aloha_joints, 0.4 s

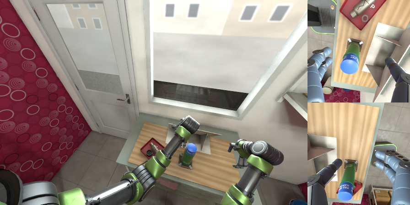R joints 40 5 121 25 -94 148, 436 -456 325, 0 0 -100, -100 -2 0, 71, tips 0 -45 146, 12 43 146, -12 44 147. L joints -43 30 86 -24 -85 -144, 549 -156 336, -1 0 -100, 100 -5 -1, 114, tips 0 66 145, 12 -65 147, -12 -65 147. Torso joints 827. Base. Camera 118 4 1021, 75 6 -66, 8 -100 0
[-0.751, 0.524, 1.506, -0.424, -1.476, -2.518, 0.90, 0.000, 0.066, 0.145, 0.012, -0.065, 0.147, -0.012, -0.065, 0.147, 0.693, 0.085, 2.118, 0.438, -1.632, 2.582, 0.56, 0.000, -0.045, 0.146, 0.012, 0.043, 0.146, -0.012, 0.044, 0.147, 0.827, 0.000, 0.000, 0.000]

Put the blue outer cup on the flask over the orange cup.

[-0.582, 0.469, 1.628, -0.431, -1.536, -2.543, 0.91, 0.000, 0.066, 0.145, 0.012, -0.065, 0.147, -0.012, -0.065, 0.147, 0.694, 0.085, 2.117, 0.438, -1.632, 2.581, 0.56, 0.000, -0.044, 0.146, 0.012, 0.043, 0.146, -0.012, 0.044, 0.147, 0.827, 0.000, 0.000, 0.000]
